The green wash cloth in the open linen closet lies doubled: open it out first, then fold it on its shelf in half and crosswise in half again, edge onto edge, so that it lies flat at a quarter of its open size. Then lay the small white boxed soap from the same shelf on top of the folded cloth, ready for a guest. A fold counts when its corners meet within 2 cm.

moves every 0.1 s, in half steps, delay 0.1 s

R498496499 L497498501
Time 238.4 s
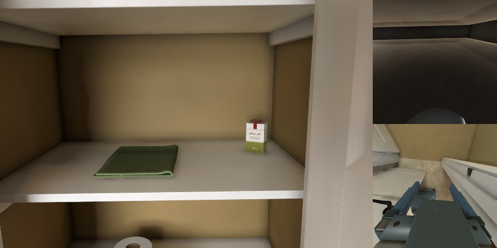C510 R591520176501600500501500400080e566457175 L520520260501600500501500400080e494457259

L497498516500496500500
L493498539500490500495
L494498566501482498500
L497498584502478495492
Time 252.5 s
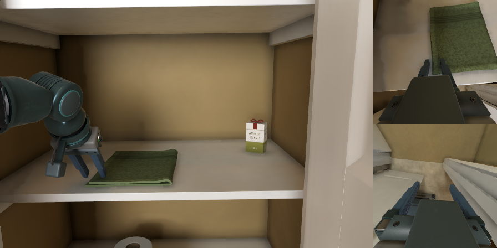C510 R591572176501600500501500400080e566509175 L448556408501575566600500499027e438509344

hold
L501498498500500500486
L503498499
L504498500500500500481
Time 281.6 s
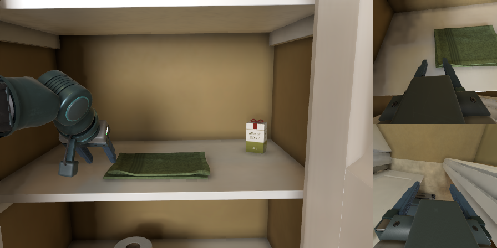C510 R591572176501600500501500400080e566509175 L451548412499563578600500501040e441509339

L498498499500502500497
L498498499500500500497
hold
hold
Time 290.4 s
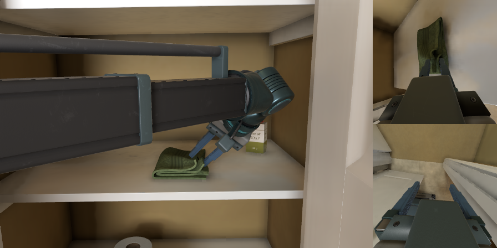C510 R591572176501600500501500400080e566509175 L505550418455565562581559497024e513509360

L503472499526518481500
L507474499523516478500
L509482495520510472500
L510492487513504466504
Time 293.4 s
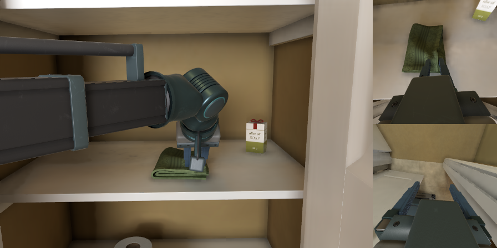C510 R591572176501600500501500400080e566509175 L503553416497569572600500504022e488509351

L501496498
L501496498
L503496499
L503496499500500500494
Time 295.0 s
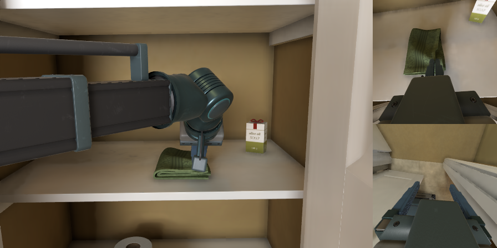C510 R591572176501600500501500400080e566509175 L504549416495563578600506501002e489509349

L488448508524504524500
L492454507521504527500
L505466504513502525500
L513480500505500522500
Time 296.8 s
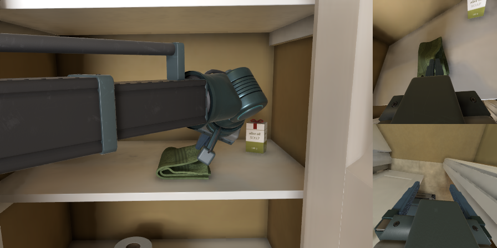C510 R591572176501600500501500400080e566509175 L507545417477557579591542496002e503509350

L502524495477494516500
L502520496477492516500
L501516498481492513500
L499512497484492510500
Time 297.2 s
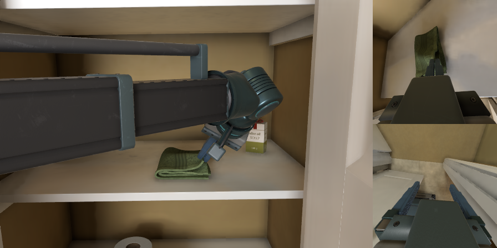C510 R591572176501600500501500400080e566509175 L508550417466565568586551493002e510509357

L496506498491494505500
L498500499495498502500
hold
hold
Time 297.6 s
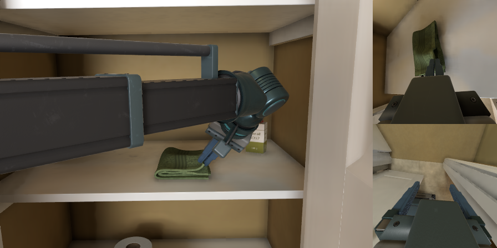C510 R591572176501600500501500400080e566509175 L508552417463568564585553493002e512509359

hold
L498494499500500500514
L499494502
L503496499
L505496498501500498515
L503494497505502494500
L501490498510506487510
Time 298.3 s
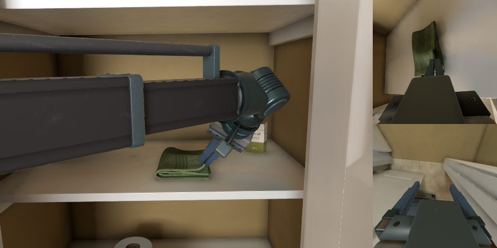C510 R591572176501600500501500400080e566509175 L509552417464568564585552493016e512509358

L499486497516508479500
L499480497521508474500
L500474500521508472500
L498474499521508472500
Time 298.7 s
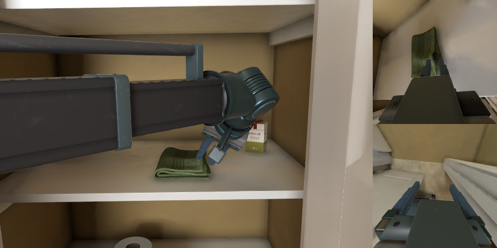C510 R591572176501600500501500400080e566509175 L509549416478564574592539494020e503509352

L493484497513504471500
L485498493503498469495
L484504493498496466500
L484506493495496467493
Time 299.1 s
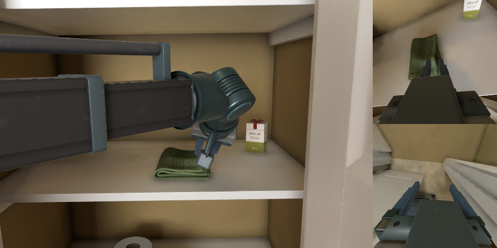C510 R591572176501600500501500400080e566509175 L507548416492561579598518495020e493509348

L485514493490496474500
L491522496484498482500
L495526498483500490500
L496524498482500496500
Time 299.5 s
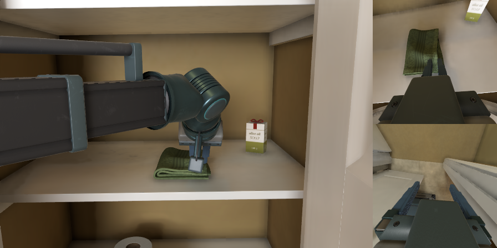C510 R591572176501600500501500400080e566509175 L505552415502568573600500497013e487509350

L498516499487500500500
L498502499496500500500
L498480499511500500500
L500460500522500499511
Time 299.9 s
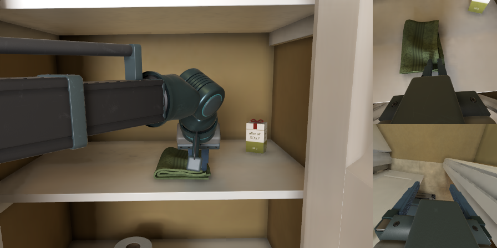C510 R591572176501600500501500400080e566509175 L505555415502572569600500497013e487509351

L514454502525506498500
L530456502523512497525
L541470506516516499500
L541482506507518499527
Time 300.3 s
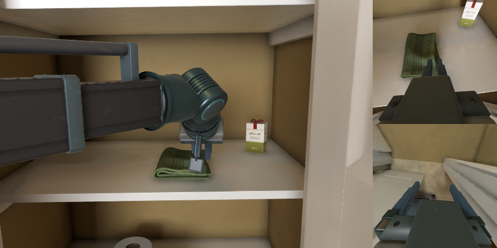C510 R591572176501600500501500400080e566509175 L509547416507559580600499491014e488509347

L529490504503514499500
L515494500
L504496500500502500500
hold
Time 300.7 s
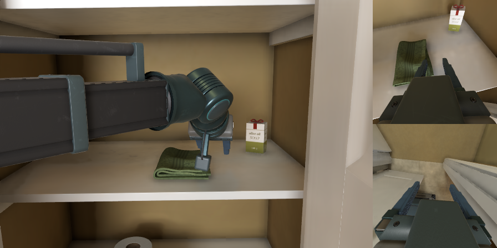C510 R591572176501600500501500400080e566509175 L515545416514558581599499484040e489509347

hold
hold
L484496497500492504497
L469500497500484511494
L460510497493482516500
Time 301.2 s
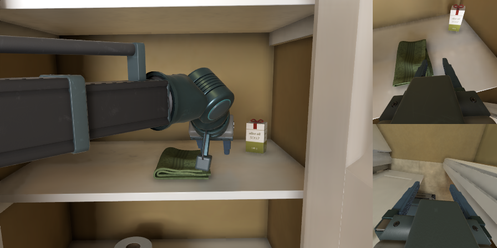C510 R591572176501600500501500400080e566509175 L513546416509558581599502487040e490509347

L459520499487482518500
L472528498481486513500
L489532500477492507500
L496528498479496502500
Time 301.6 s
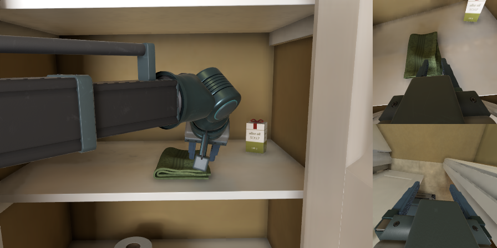C510 R591572176501600500501500400080e566509175 L507551416494566575599512497034e493509352

L498518499485498500500
L499508497
L498502499496500500492
L496498498
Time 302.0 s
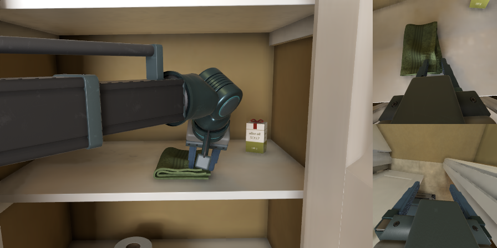C510 R591572176501600500501500400080e566509175 L507555416493573568599512497034e494509355

L494496499500500500490
L494496499
L494496499500500500490
L492496499500500500490
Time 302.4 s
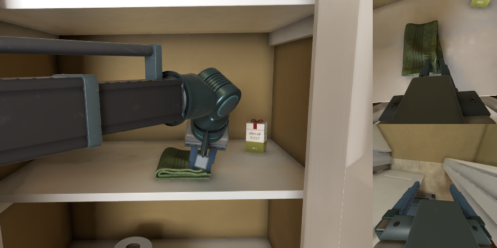C510 R591572176501600500501500400080e566509175 L506555416493573568599512497017e493509355

L490496498500500500493
L489496500500500500493
L489496500
L489496500
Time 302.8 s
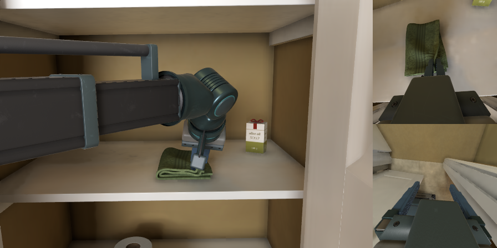C510 R591572176501600500501500400080e566509175 L504555416493573568599513497006e492509355

L491496500
hold
hold
hold
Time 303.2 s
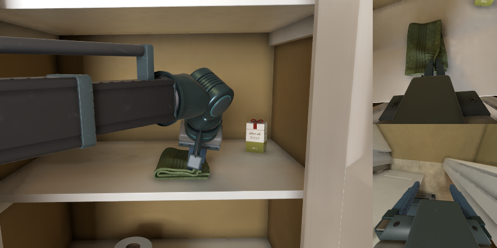C510 R591572176501600500501500400080e566509175 L503555416493573568599513497006e491509355

L494484499507500499500
L490470502516502499500
L488456503523504502500
L487446505529504504500
L488442508530504507500
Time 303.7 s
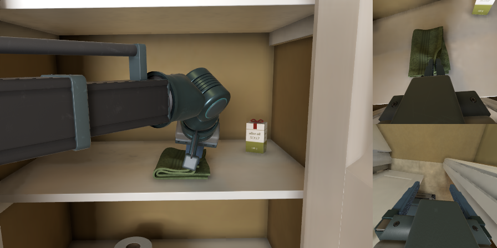C510 R591572176501600500501500400080e566509175 L501549417493563577599514497006e488509349

L494444508527506512500
L514458504517504521500
L531476499507502527500
L532496497497500525500
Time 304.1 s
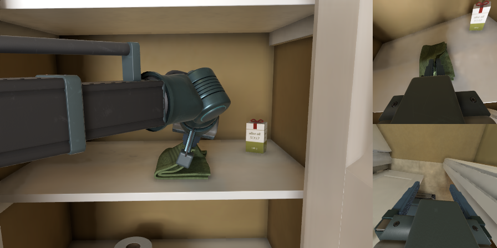C510 R591572176501600500501500400080e566509175 L502540418490549587597526497006e493509346

L519510498489498519500
L508510497491498511500
L503504497
L499498497497500501500
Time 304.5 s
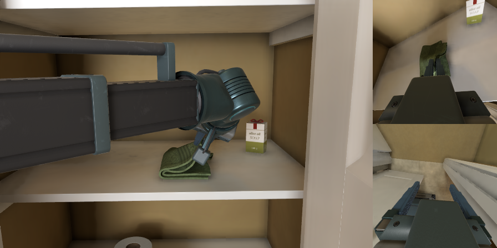C510 R591572176501600500501500400080e566509175 L507542418483552584593537496006e499509348

hold
hold
hold
L496502505495496502500
L495510511491494505500
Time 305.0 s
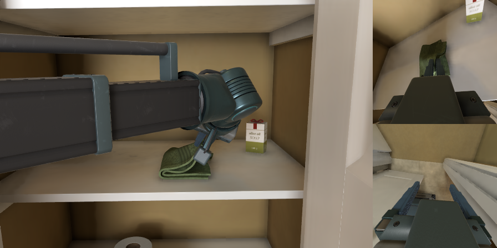C510 R591572176501600500501500400080e566509175 L506543418481553583592538496006e500509349

L496518514485492509500
L496524509479490512500
L499526502476490515500
L501524494475490517500
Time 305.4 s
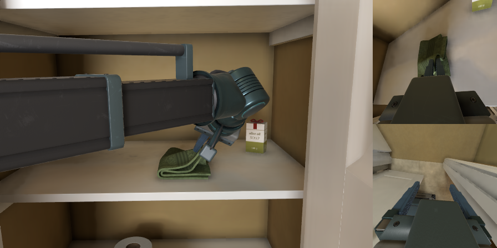C510 R591572176501600500501500400080e566509175 L506548421471562573589546497006e506509357

L502518486478494514500
L502510481483496512500
L500504485490498507500
L499500493495500502500
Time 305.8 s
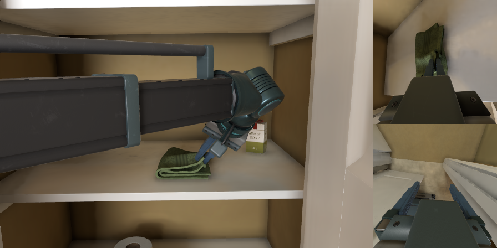C510 R591572176501600500501500400080e566509175 L507551418463567564585553494006e511509360

L497496497497500501500
hold
hold
L498496499
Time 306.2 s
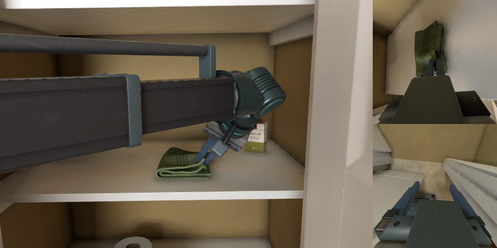C510 R591572176501600500501500400080e566509175 L507552417463568564585553493006e512509360

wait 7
L499490497505502498500
L502488496509506495500
L504488495
L506492496503502497500
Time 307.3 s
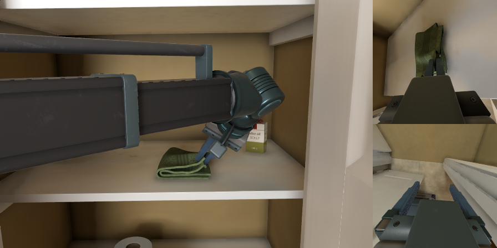C510 R591572176501600500501500400080e566509175 L507551417466566567585552493006e510509357

L504498495497498501500
L502502496493496506500
L501502498494496504500
L498500499497498501510
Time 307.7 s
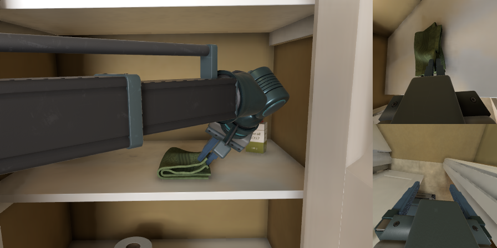C510 R591572176501600500501500400080e566509175 L508551417463567565585553493006e513509358

hold
L497496501
L502496501
L503496497500500500504
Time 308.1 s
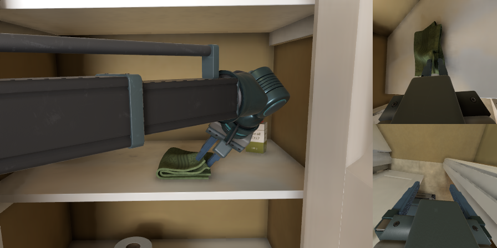C510 R591572176501600500501500400080e566509175 L508551417463567564585553493016e513509359

L502490496506504496500
L501484498512508492506
L499476497519510487500
L501472498522512481505
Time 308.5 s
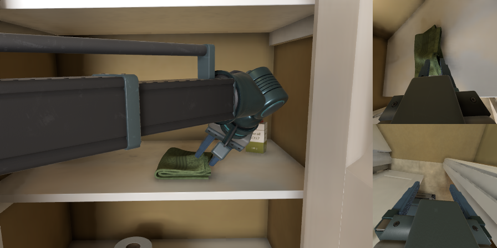C510 R591572176501600500501500400080e566509175 L509549417470563571587549493026e509509355

L503472499521512479500
L504474502520512476500
L507480510515510472500
L507484519511510470504
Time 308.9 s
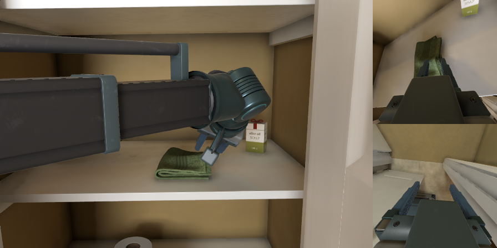C510 R591572176501600500501500400080e566509175 L510545417487556581594534492031e500509349

L508488530507510470500
L509490537505512469500
L508494550501514470500
L506498555495516472503
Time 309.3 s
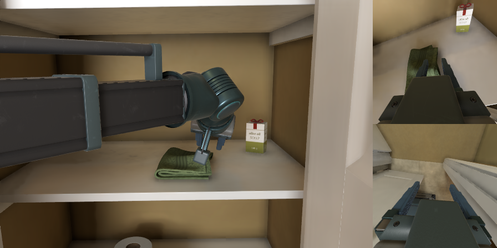C510 R591572176501600500501500400080e566509175 L512544426506555584598513484035e491509354

L503504556492514479500
L500504548493512486500
L499502530494508493500
L499500513497504497500
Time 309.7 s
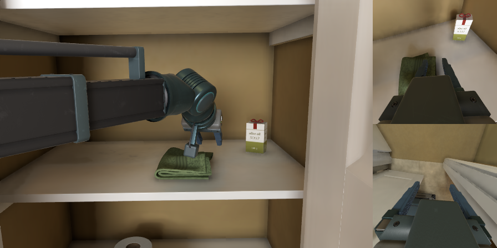C510 R591572176501600500501500400080e566509175 L513545436520557580597500476038e485509365

L499498502498502499500
L498496499
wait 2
L501498512500500509495
L504502524501500518489
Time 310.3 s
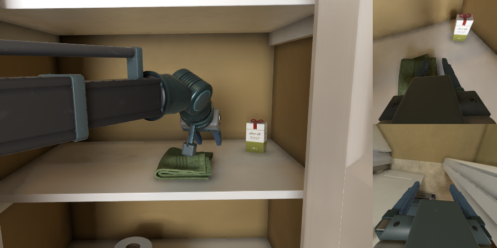C510 R591572176501600500501500400080e566509175 L513545437520557579597501475038e486509367

L506514531494500524500
L503524528487498525500
L501530518481498518500
L500532504478496510500
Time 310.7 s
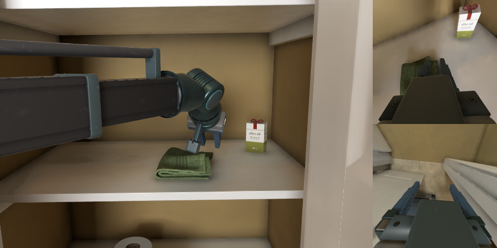C510 R591572176501600500501500400080e566509175 L514550443510564576596515475027e493509376

L496526498482496505500
L499516497486498502500
L499508497
L499502497496500500493
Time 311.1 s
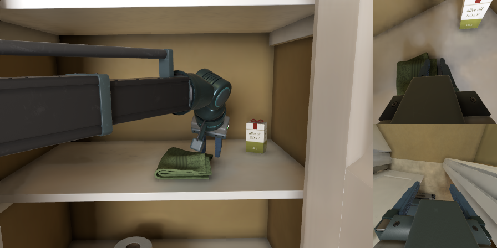C510 R591572176501600500501500400080e566509175 L514555443506573568596515475027e495509380

L496498498
L496496500500500500487
L494496499
L494496499500500500492
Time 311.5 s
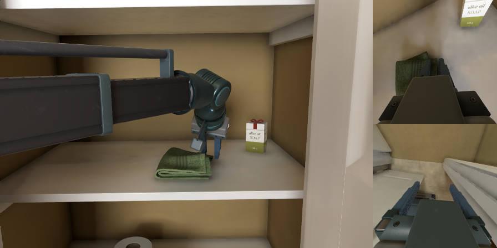C510 R591572176501600500501500400080e566509175 L514556443506574567596516475014e495509381

L494496499
L493496501500500500495
L491496500
L491496500
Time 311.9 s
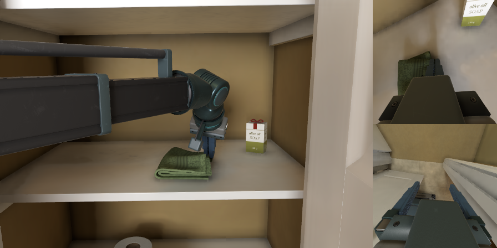C510 R591572176501600500501500400080e566509175 L513556444506574567595516475002e494509381

L491496500
L493496501
hold
hold
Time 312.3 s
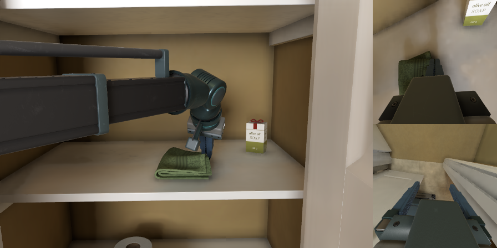C510 R591572176501600500501500400080e566509175 L511556444506574567595516475002e493509381

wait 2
L496490498503500493500
L494482499507500484500
L489474500511498476500
L486468502513496475500
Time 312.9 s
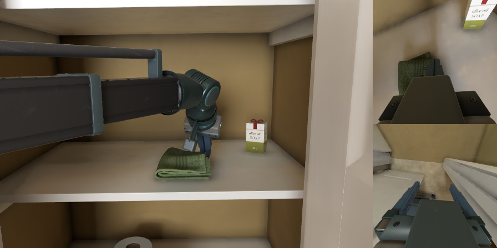C510 R591572176501600500501500400080e566509175 L510553444512570570597507476002e488509379

L478464505515492481500
L467464509518486490500
L466472513513480500500
L470482517508478506500
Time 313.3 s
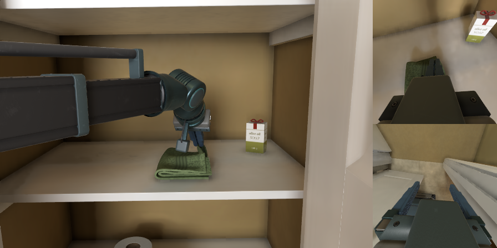C510 R591572176501600500501500400080e566509175 L505547446511561579599501485002e484509375

L483494519501480516500
L493504515496484524500
L508510510489486528500
L517512506487490529500
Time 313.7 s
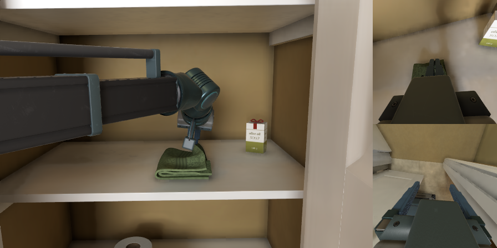C510 R591572176501600500501500400080e566509175 L503549450492563578599517497002e494509380

L516512503487492525500
L511508500487494518500
L504504500491498511500
L501500498496500505500
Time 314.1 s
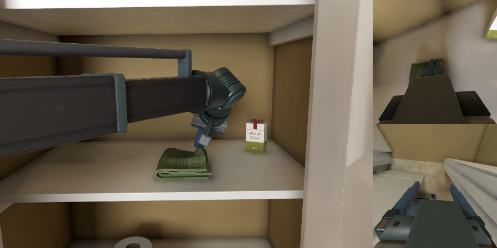C510 R591572176501600500501500400080e566509175 L506551450480567571595530499002e504509385

hold
hold
hold
L499496502499498502500
L501498503496498505500
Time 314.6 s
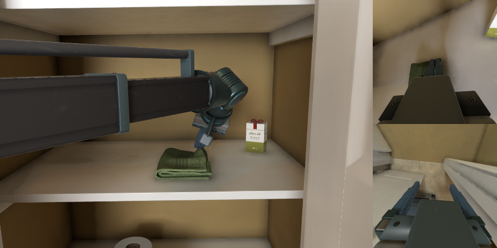C510 R591572176501600500501500400080e566509175 L506552450479567571595531499002e504509386

L501500503496498505500
L501498503496498505500
L499496502
L500496500499500502514
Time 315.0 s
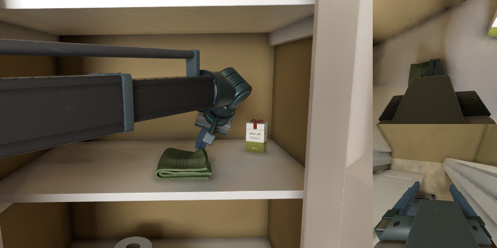C510 R591572176501600500501500400080e566509175 L507552451476569569594534499002e507509388

L498494499
L497494501
L500496500
L502494496501500498512
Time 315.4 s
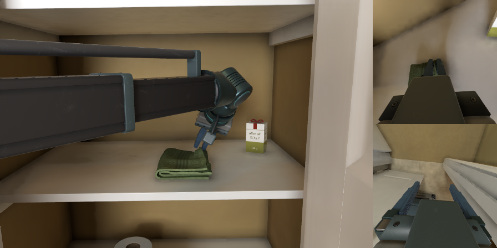C510 R591572176501600500501500400080e566509175 L507552452476569569594534499016e507509388

L503486497508502497500
L501476498515506491508
L503466497522508486500
L504462495524508480506
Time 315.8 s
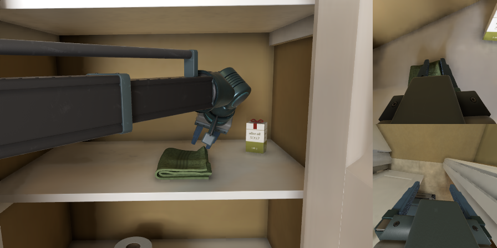C510 R591572176501600500501500400080e566509175 L508549451482563576596529499030e504509384

L509470484518512475500
L512482473510516474500
L514490460503520473500
L513492451500524476500
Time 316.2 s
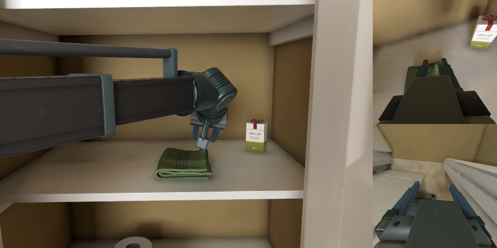C510 R591572176501600500501500400080e566509175 L511545446502557582599511490036e494509374

L511494452499524482500
L509494460500520487503
L506496476500514491500
L501496487500508496500
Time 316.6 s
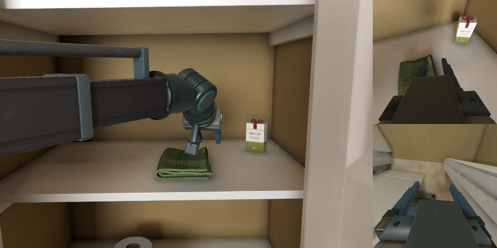C510 R591572176501600500501500400080e566509175 L513545438520556580597501476036e486509367

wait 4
L499496497
hold
hold
hold
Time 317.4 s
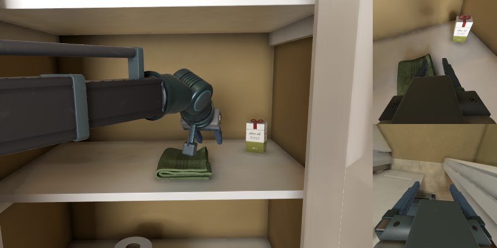C510 R591572176501600500501500400080e566509175 L513545438521556580597500475039e485509367

L522498501500506500510
L548498504498512499525
L573498513500516500500
L584498523500520500536
L584498534498520499500
